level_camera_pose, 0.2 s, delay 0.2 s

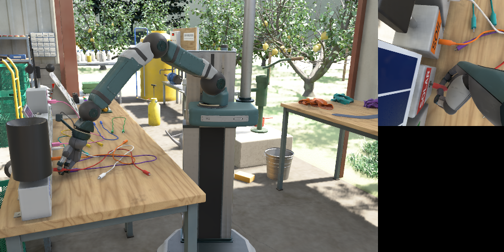R -445 453 1076, -32 55 -77, -12 78 61, 0, tips 16 36 106, 19 56 107, 7 45 63. Base. Camera 482, 0 25 97, 100 -1 0
R389613519468555423488578561000t500500500i500500500m500500500 B500500500

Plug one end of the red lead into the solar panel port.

R388612519467554423488579561000t506527479i507474478
